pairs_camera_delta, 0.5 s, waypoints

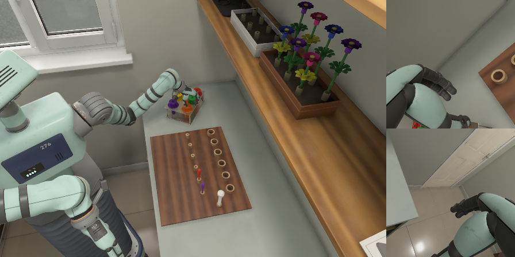R -215 315 702, -1 67 74, 66 56 -50, 81, tips 13 -10 103, 18 89 104, 3 90 105. L -12 -125 1347, 0 67 75, -94 25 -22, 36, tips 13 -15 105, 17 -64 105, 3 -63 106. Base. Camera 1096, 1 -67 -74

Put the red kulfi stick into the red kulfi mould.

R: position x=+0 y=+1 z=+0 | L: position x=+22 y=+146 z=-122 rotation rx=-0.5 ry=+14.4 rz=+16.2 grip=-1 thumb thumb_x=+0 thumb_y=+0 thumb_z=+0 index index_x=+0 index_y=+0 index_z=+0 middle middle_x=+0 middle_y=+0 middle_z=+0 | base forward=+0 left=+0 turn_left=+0.0
